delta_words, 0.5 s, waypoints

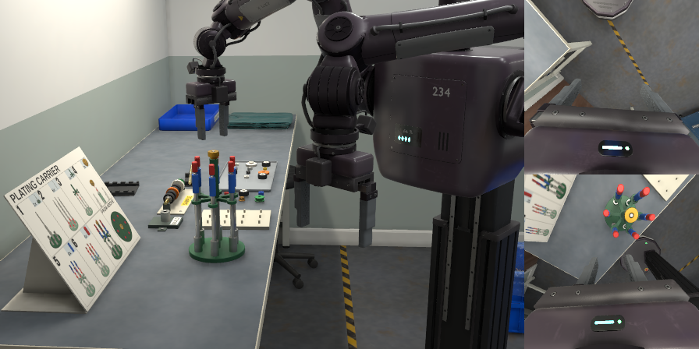R -121 318 1446, 0 100 1, 79 0 62, 51. L 102 345 887, 0 100 0, 70 0 -72, 110. Base. Camera 659, 0 28 96, 100 1 0

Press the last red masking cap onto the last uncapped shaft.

R left 4 up 6 near 6 tipaway 0 open 26 L away 1 tipaway 0
